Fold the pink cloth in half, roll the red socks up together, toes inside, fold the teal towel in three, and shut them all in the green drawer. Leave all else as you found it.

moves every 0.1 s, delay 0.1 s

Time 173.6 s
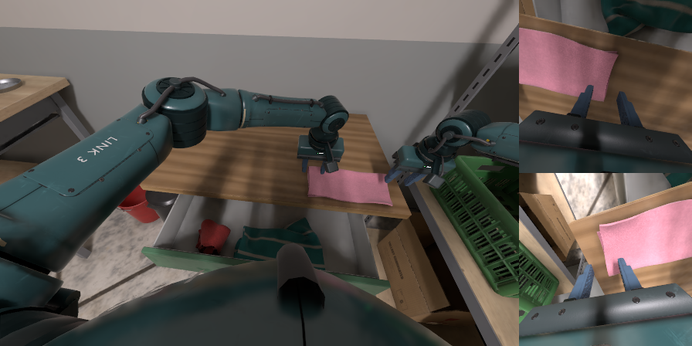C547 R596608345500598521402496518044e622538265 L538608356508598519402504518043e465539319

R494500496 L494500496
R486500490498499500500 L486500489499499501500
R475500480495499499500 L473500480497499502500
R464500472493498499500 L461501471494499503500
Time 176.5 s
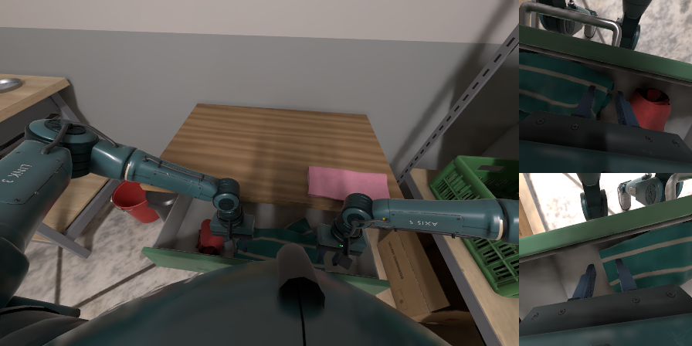C547 R543647301487598484402489515036e610558279 L481647310506598482401508514036e413555316

R501513497 L500511498
R501511499 L500509500
R500509500 L500507500
R499509500 L500507500
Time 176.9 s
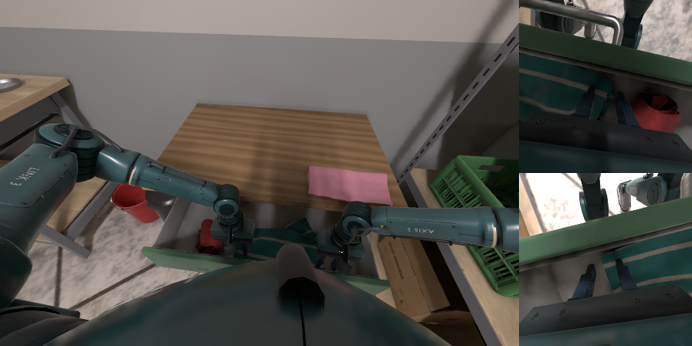C547 R543652300486598484402488515036e609561278 L481651310506598481401509514036e414557316

R500507500 L500505500
R500505500 L500503500
hold
R500501500 L500501500
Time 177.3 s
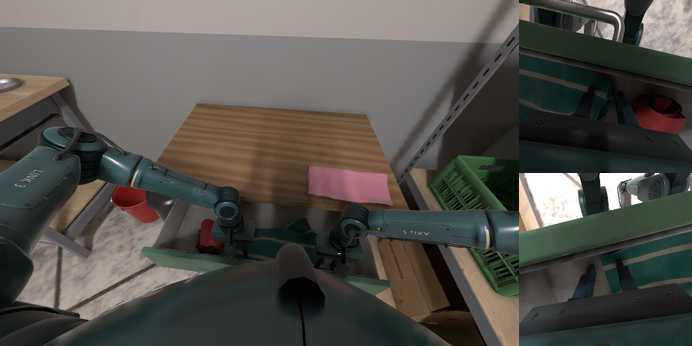C547 R543655300486598484402488515036e608562279 L481653310506598481401509514036e414558316

hold
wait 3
R500501500 L500501500
R500502500 L501502499
hold
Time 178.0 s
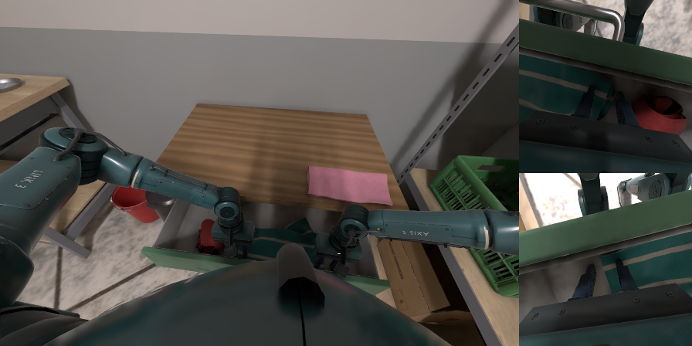C547 R543655300486598484402488515036e608562279 L481653310506598481401509514036e414558316

L500501500
R500502500500499501500
hold
hold
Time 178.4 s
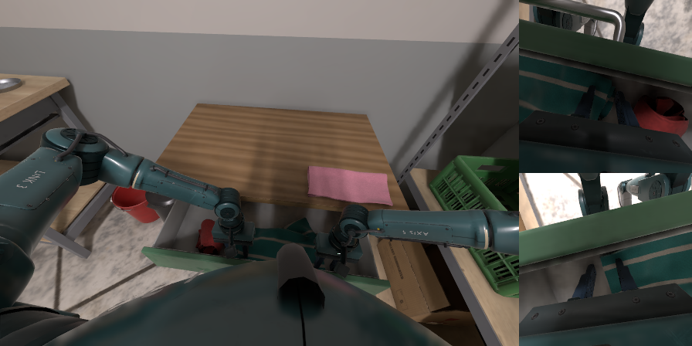C547 R543655300486598484402488514036e608562279 L481654310506598481401509514036e415558316

hold
L500501500
hold
L500502500
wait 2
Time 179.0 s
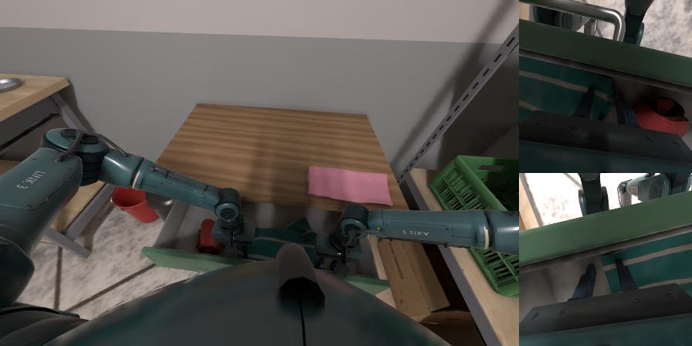C547 R543655300486598484402488514036e608562279 L481654310506598481401509514036e415559316

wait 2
L501501500
L501502499
L500502499
L500502500
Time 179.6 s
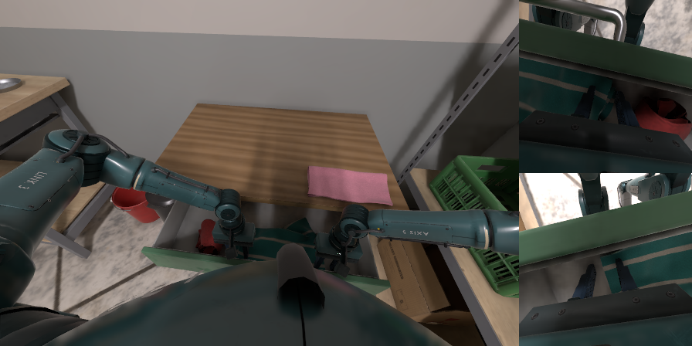C547 R543655300486598484402488514036e608562279 L481655309506598481401509514036e415559316

hold
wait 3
L500501500
hold
L500502500
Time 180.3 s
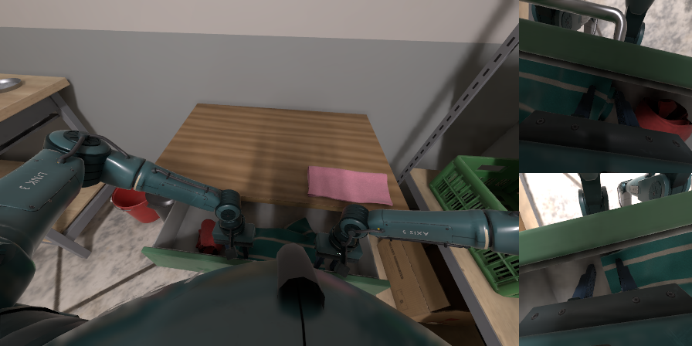C547 R543655300486598484402488514036e608562279 L481655309506598481401509514036e415559316

hold
hold
hold
L500501500
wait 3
L500502500
hold
hold
R498503500501500500464 L501501499500500500490
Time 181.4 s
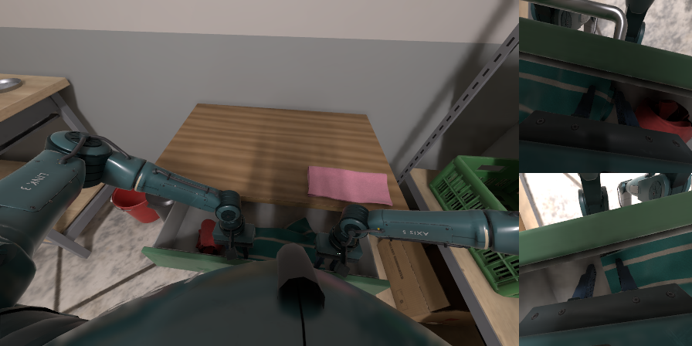C547 R543655300486598484402488514036e608562279 L481656310506598481401509514036e415560316

R495502501 L505501499500500500490
R490501501 L508501499500500499490
R491500501 L508501499500500499490
R491500501 L507501499500500500490
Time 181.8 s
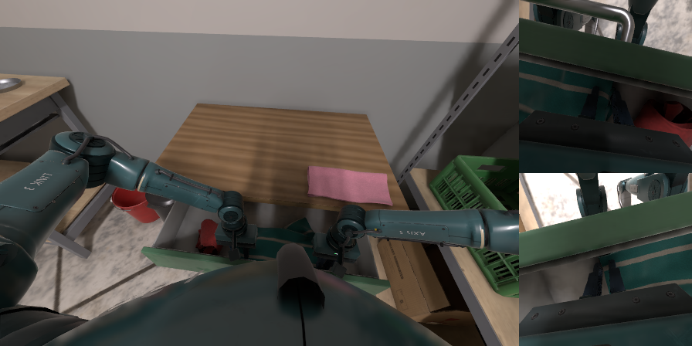C547 R541655300486598485402488514004e607563280 L484656309507598481401509514017e417560316

L505501499500500500492
R499500501 L502501499500500500493
L499501500500500500495
L499501500
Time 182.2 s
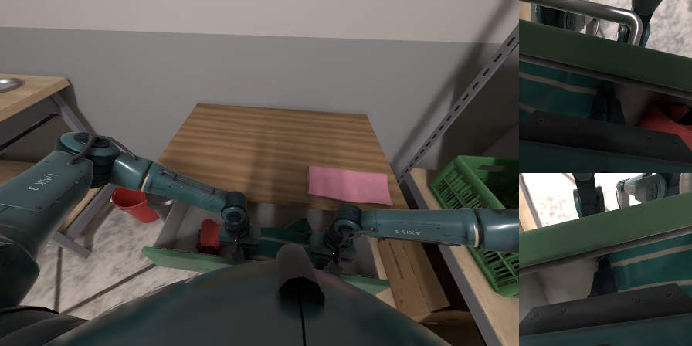C547 R540655300486598485402488514000e606563280 L485656309507598481402509514005e418561317

hold
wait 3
R501497500500500500540
R502494500
R503492500499500498500
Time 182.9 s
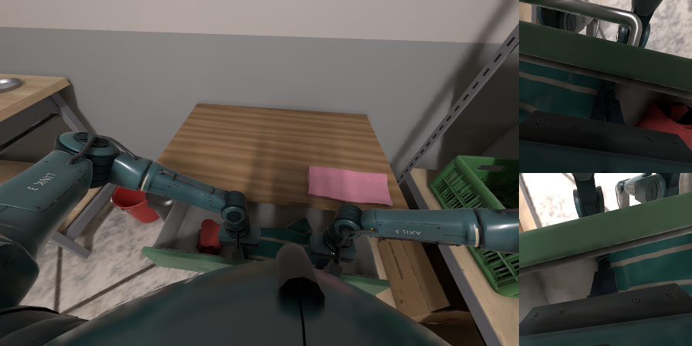C547 R540654300486598485402488514005e607563280 L485655309507598481402510514005e418561316

R505493501499501496500
R506497501499500495500
R505503501499500495500
R503507500499500496500
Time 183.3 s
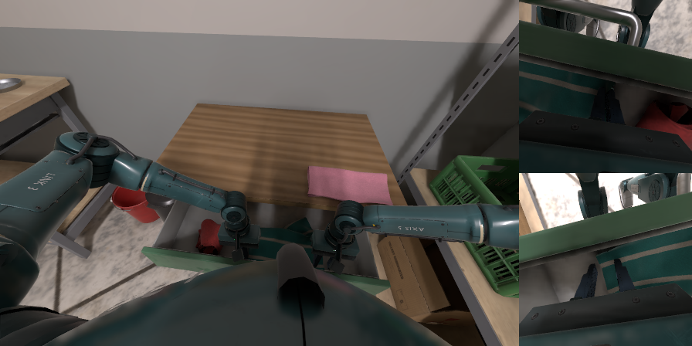C547 R542652301491598484401494514040e606561282 L485655309507598481402510514005e418561317

R501510500
R501508500
R500505500
R500503500
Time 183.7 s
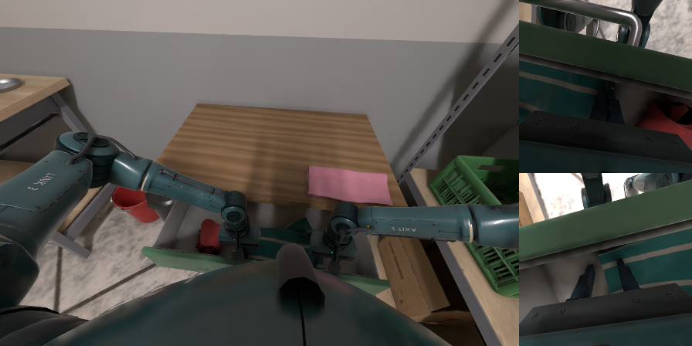C547 R542655301494598483401496515040e604563282 L485655309507598481402510514005e418561316

hold
hold
R499502500500500500460
R496502501
R493502501
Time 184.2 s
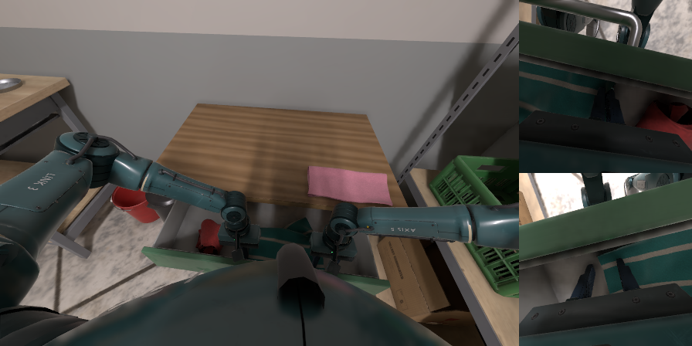C547 R542655301494598483401496515031e604563283 L485655309507598481402510514005e418561317

R494502501
R494502500
R494503500
R495503500
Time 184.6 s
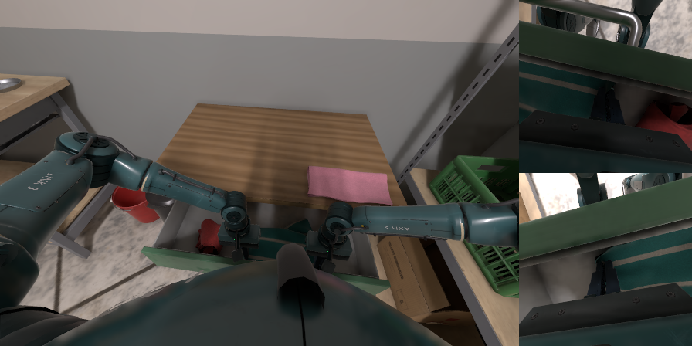C547 R539655301494598483401496515002e602564284 L485655309507598481402510514005e418561317

hold
hold
hold
R500499500 L499499501
R500495501 L499494502
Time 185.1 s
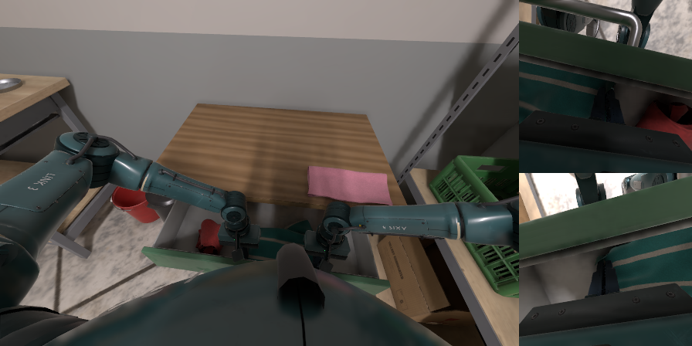C547 R538655301494598483401496515002e602564284 L485655309507598481402510514005e418560317

R500487502 L500487503500500501490
R500479503 L500481503
R500476504 L501477503
R501475504 L501475504
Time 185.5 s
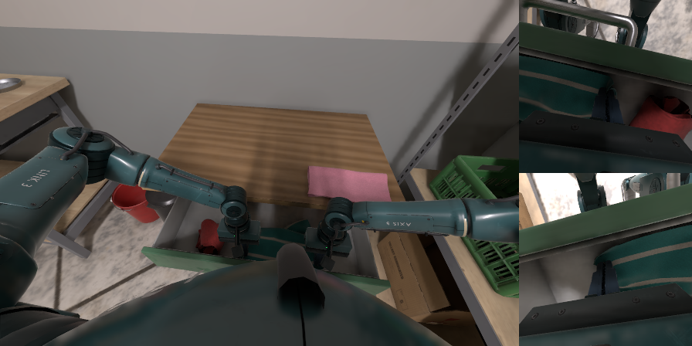C547 R538649302494598483401496515002e603560284 L485649310506598481401509514003e416556317

R501476504 L500476504
R500478503 L500478504
R500483503 L500483503500501500500e499488502
R501489502 L501489502
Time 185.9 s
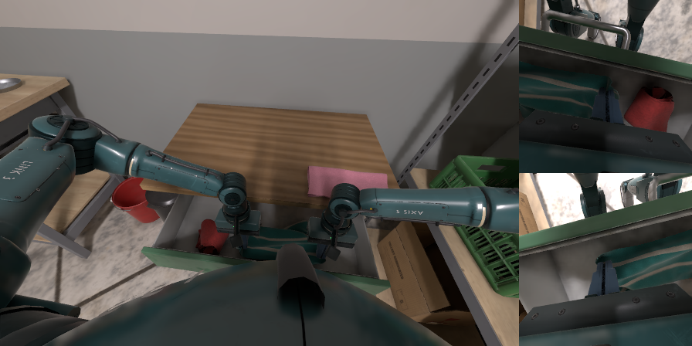C547 R539639304494598483401496514002e605555284 L485639311506598482401509514003e414551318

R500495501
L500499500
hold
hold
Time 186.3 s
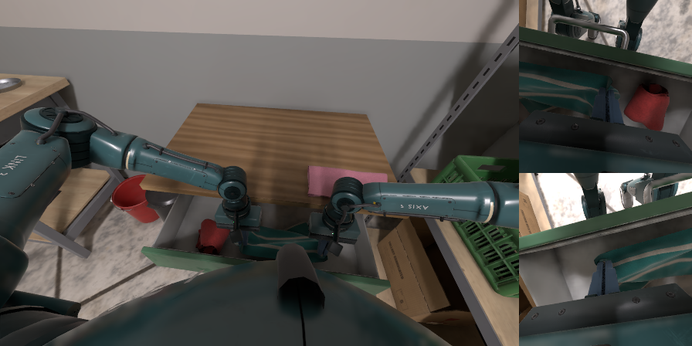C547 R539636304494598483401496514002e606554284 L485637312506598481402509515003e414550318

hold
R500492501501500500500 L500492501501500501500
R500481502502500499500 L500481502503500501500
R500467503504500498500 L501467504505499502500
R500456504506500498500 L501456505507499503500
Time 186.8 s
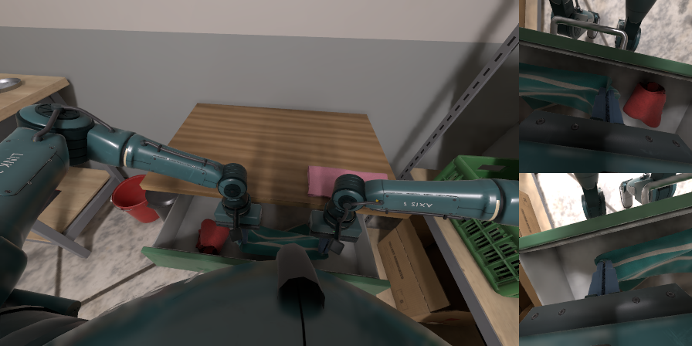C547 R539631305495599486401497514002e607550284 L485631312505599484401507515003e413545318

R500449506507501497500e506471499 L501448505508500503500e499464500
R500445506508501497500e505467499 L501444506509500503500
R500444506509500497500 L501444506510500502500
R501443506509500497500 L501444506510500501500
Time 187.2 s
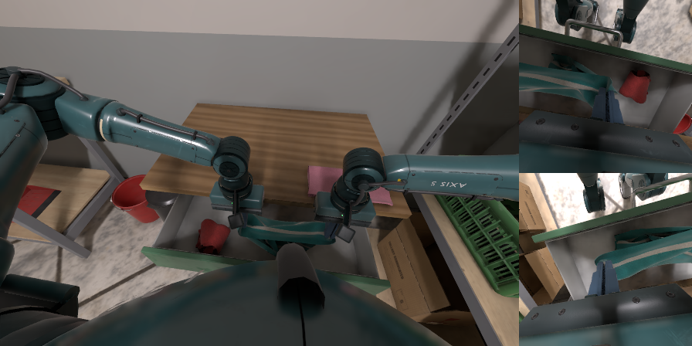C547 R539608307499600498401499515002e610537283 L486608315501600497401501515003e413530318

R501444506510500498500 L501445507511500500500
R500443507511500498500 L501444508512500499500
R500444507511500498500 L501444507512500499500e496467489
R500444508512500498500 L501444507512500499500e496467488
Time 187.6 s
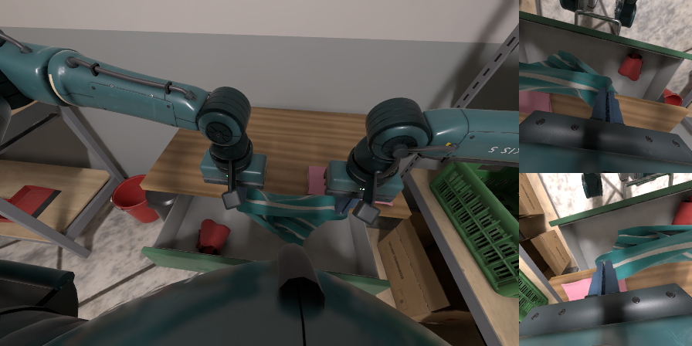C547 R539584310502599514401500515002e611525280 L486584318502599514401500515003e410516314

R499443509512500498500 L500444508512500499500e495470487
R497444510512500498500 L497445509512500498500e492474485
R492444512512500498500 L492445512512500498500e488477482
R488445513513500498500 L488446514513500498500e485480480
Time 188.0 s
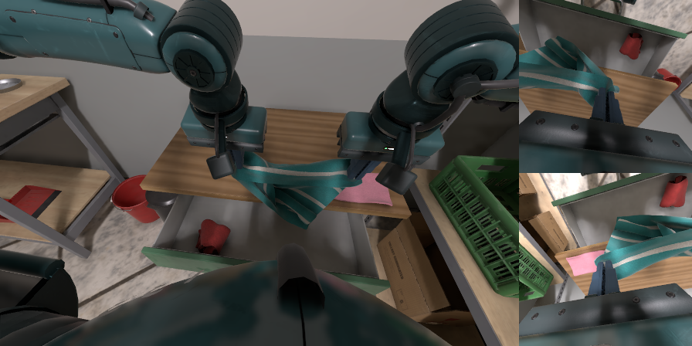C547 R539560313505595532401500515002e608513278 L485559321505595532401500515003e407504307

R485446515513500498500 L486446515513500498500
R484447516513500498500e480470501 L484448516513500499500
R482452518513500498500e478472502 L482452518513499499500
R480457520512500498500e476476504 L480457519512500498500
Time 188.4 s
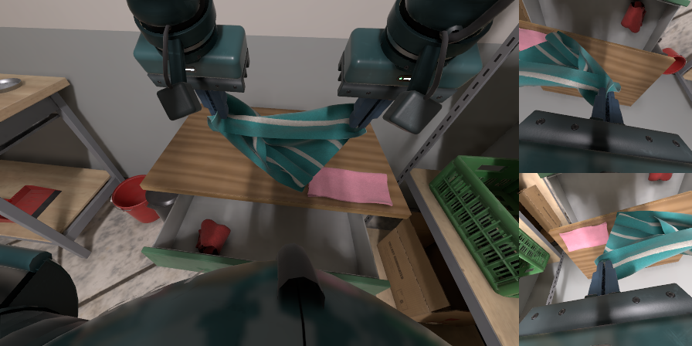C547 R532536320507587549401500515002e600500279 L479536327507587549401499515003e399499299

R478465522510500498500 L478465521510500499500
R476473523509500498500 L476473523508500499500
R476477524508500499500 L476477523507500499500
R477480522507500499500 L477481521506500499500
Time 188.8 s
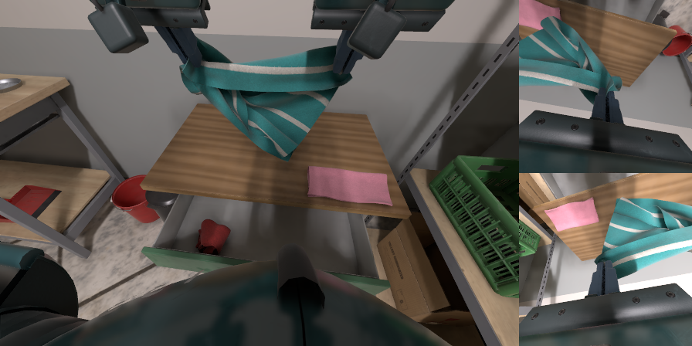C547 R522522329509579561401500515002e588493283 L469522337509579561401500515003e392501294

R483485517505500499500 L483486516505500500500
R489490511504500500500 L489491511504500500500
R495495505 L495495506
hold
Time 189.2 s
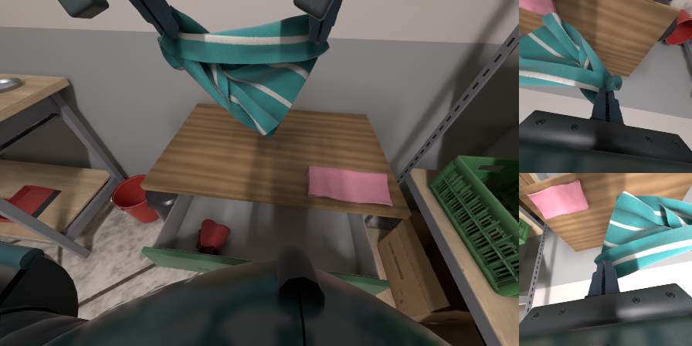C547 R516516335510575566401500515002e582491284 L462516343509575566401499515003e388503292

hold
hold
hold
hold
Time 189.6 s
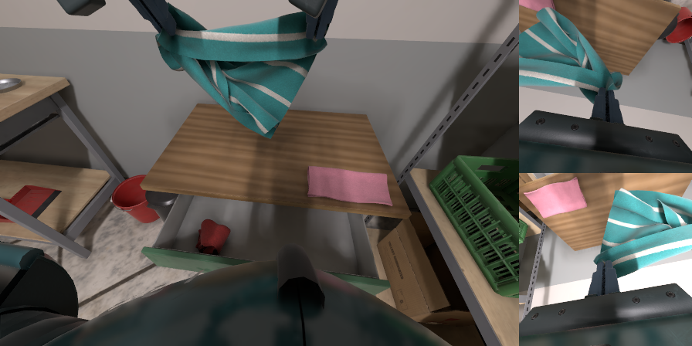C547 R516516335510575566401499515002e582491284 L462516343509574566401499515003e388503292

hold
hold
hold
hold
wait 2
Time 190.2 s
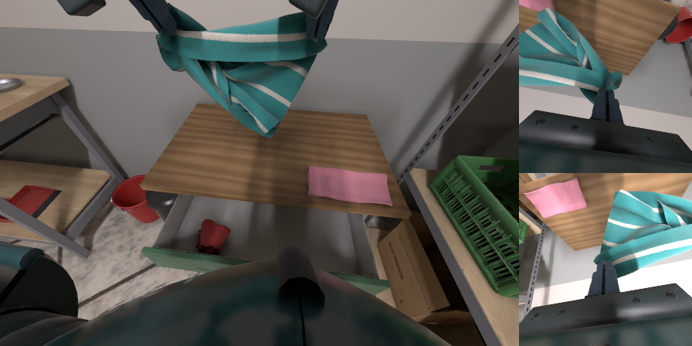C547 R516516335510575566401500515002e582491284 L463516343509575566401499515003e388503292

hold
hold
R500499502 L502506501501505499500
R499497504 L504513503502512497500
R498495507499500500500 L506523506503521495500
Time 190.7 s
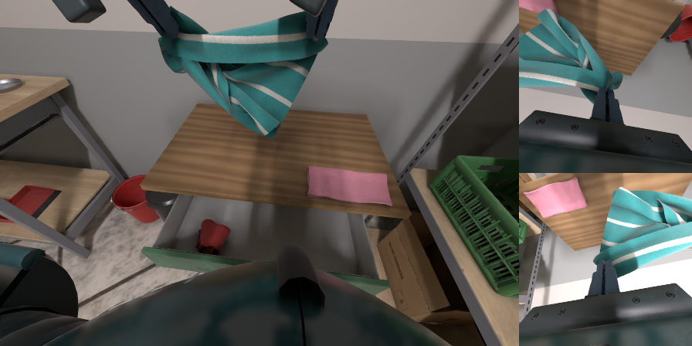C547 R515516336510575566401499515002e582491285 L463519344516573566403501523003e386507291

R498494509498500500500 L510531508504529494500e474536487
R498493511 L514537509505534493500e475539485
R498492511499499500500 L518537508505537492500e480537487
R498491512 L522536507505538491500e488531493
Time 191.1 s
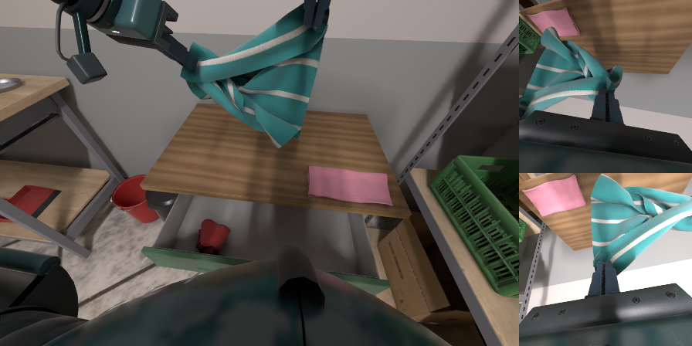C547 R515512340509576564401500515002e579491285 L469533347552566554425506565003e376522286

R498491512 L524533507506538491500
R498491512 L527529507506539491500
R498491511 L530526507506539492500
R498492511 L531522507506537493500
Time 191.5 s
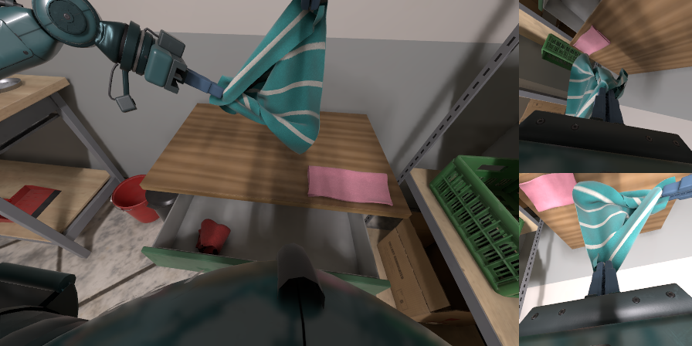C547 R514508345509577564401500514002e576490286 L481546350581555520473506596003e379532292

R499492510 L530518506505533493500
R499494508 L524512503504526494500
R499496505 L516508502503517495500
R500498502 L507504501502508498500
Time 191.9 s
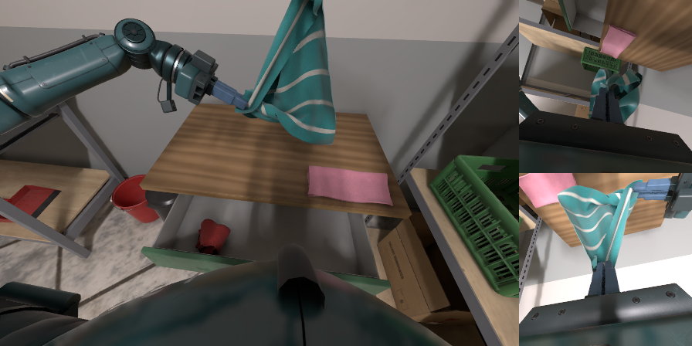C547 R513506349509577563401500514002e573490287 L491552352588546489512501599003e390540305

hold
R500499500
hold
L499500500500500500540
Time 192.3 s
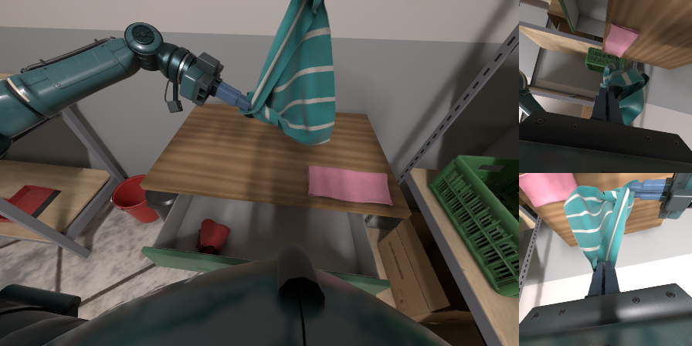C547 R513506349509577564401500514002e573490287 L492552352588546488514500599003e391540306

L500500500500500500540
L500500500500500500540
L500500500500500500540
L500500500500500500538
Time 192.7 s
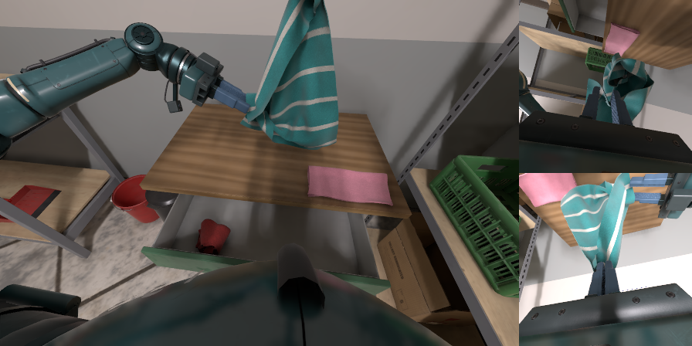C547 R513506349509577564401500514002e573489287 L491552352588546488514500599031e391540306

hold
hold
hold
hold
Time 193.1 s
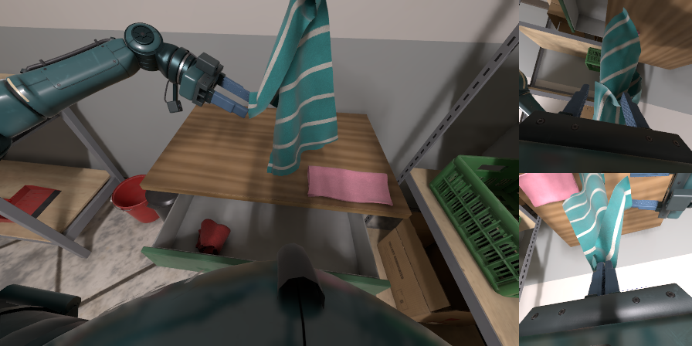C547 R513506349509577564401500514002e573489287 L491553352588546488514500599060e391540306

hold
hold
L499501500
L498501500
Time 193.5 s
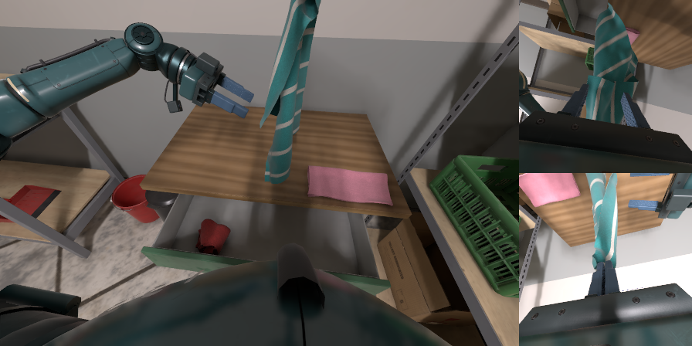C547 R513506349509577564401500514002e573489287 L491553352588546488514500599060e391540306

L497503500
L496504501500501501500
L496504501
L495504501
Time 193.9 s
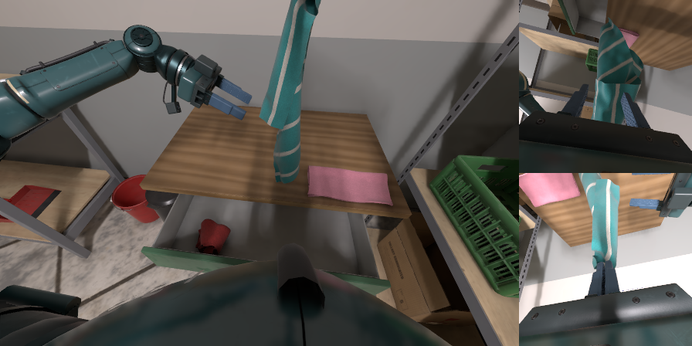C547 R513506349509577564401500514002e573489287 L490554353587547487515500599060e391541305

L491505501500500499500
L487506502e493500494
R500500500 L480506503500500497500
L474506504500500496500
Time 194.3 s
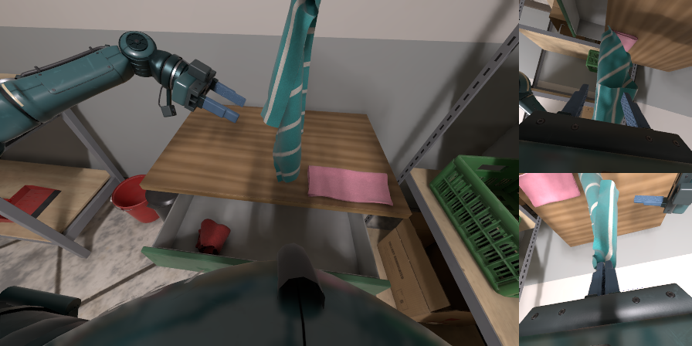C547 R513506349509577564401500514002e573489287 L484556354588545487515500599060e388541303

L471507504499500495500
L472506504499500495500
L478505503499500496500
L486503502
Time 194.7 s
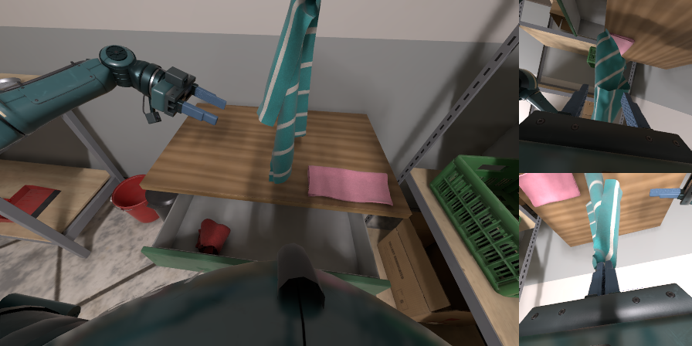C547 R513506349509577564401500514002e573489287 L473559355591539487514500599060e383545298

L493502501500500499500
hold
hold
hold
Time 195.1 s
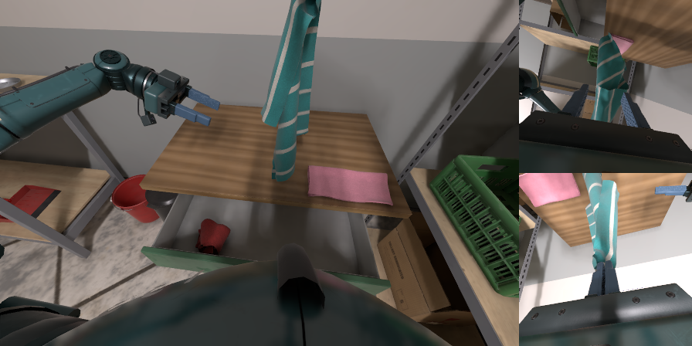C547 R513506349509577564401500514002e573489287 L471559355592538487514500599060e383545297

hold
hold
hold
hold
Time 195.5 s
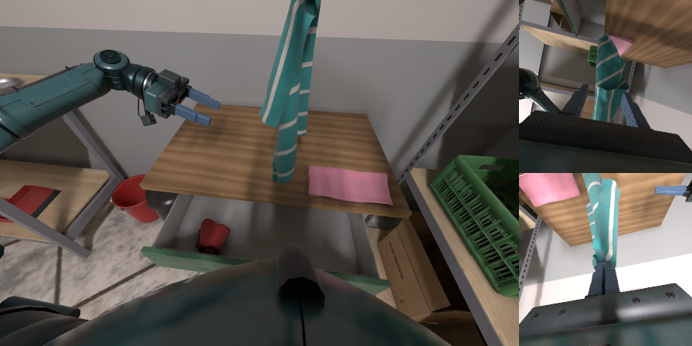C547 R513506349509577564401500514002e573489287 L471559355592538487514500599060e383545297

hold
hold
hold
hold
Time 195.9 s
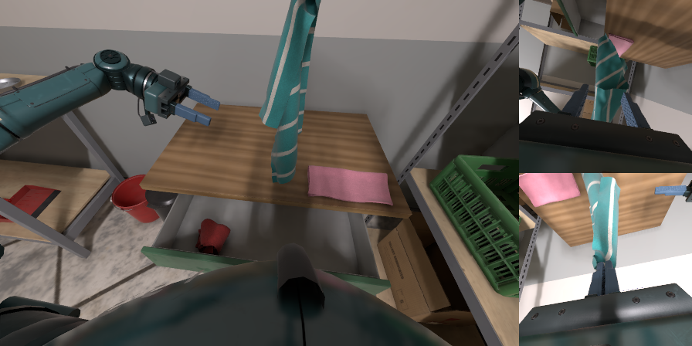C547 R513506349509577564401500514002e573489287 L471559355592538487514500599060e383545297

hold
hold
hold
hold
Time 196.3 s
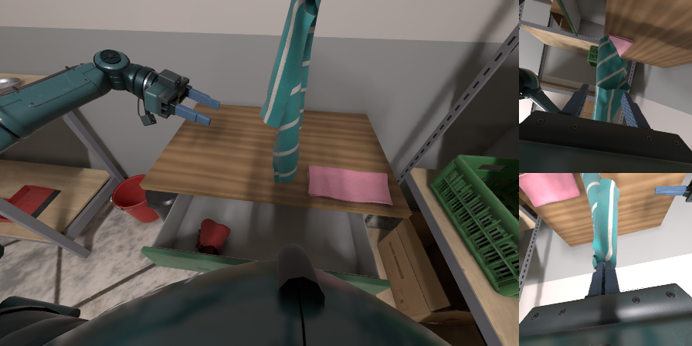C547 R513506349509577564401500514002e573489287 L471559355592538487514500599060e383545297

hold
hold
hold
hold
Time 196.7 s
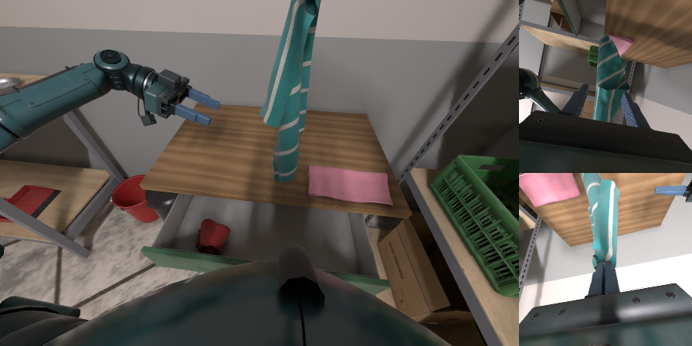C547 R513506349509577564401500514002e573489287 L471559355592538487514500599060e383545297

hold
hold
hold
hold
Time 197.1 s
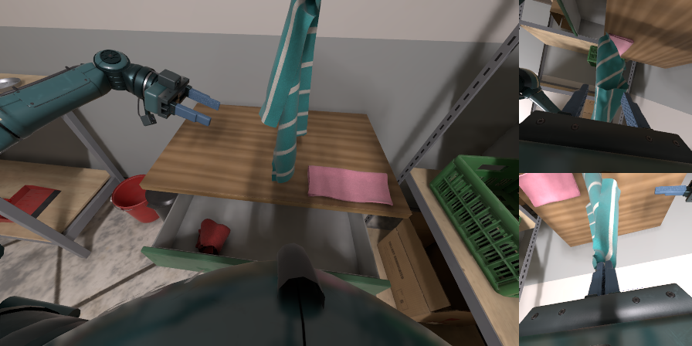C547 R513506349509577564401500514002e573489287 L471559355592538487514500599060e383545297

hold
hold
hold
hold
hold
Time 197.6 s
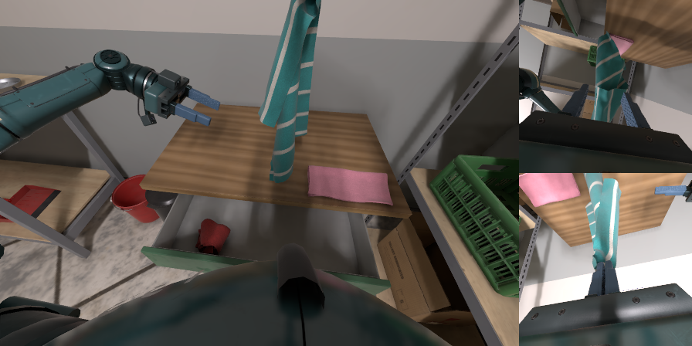C547 R513506349509577564401500514002e573489287 L471559355592538487514500599060e383545297

hold
hold
hold
hold
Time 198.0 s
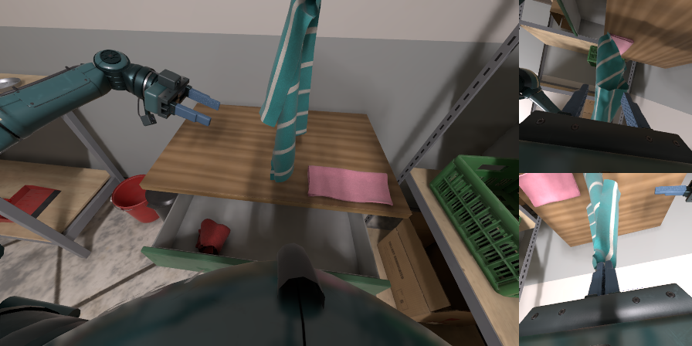C547 R513506349509577564401500514002e573489287 L471559355592538487514500599060e383545297

hold
hold
hold
hold
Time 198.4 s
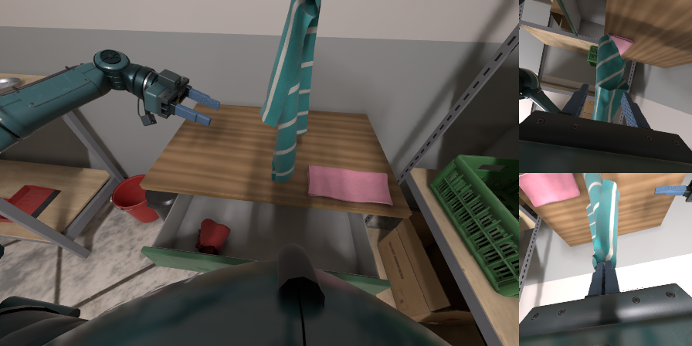C547 R513506349509577564401500514002e573489287 L471559355592538487514500599060e383545297

hold
hold
hold
hold
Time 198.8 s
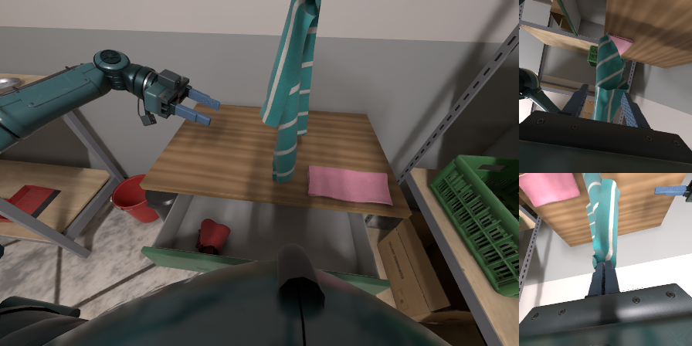C547 R513506349509577564401500514002e573489287 L471559355592538487514500599060e383545297

hold
hold
hold
hold
hold
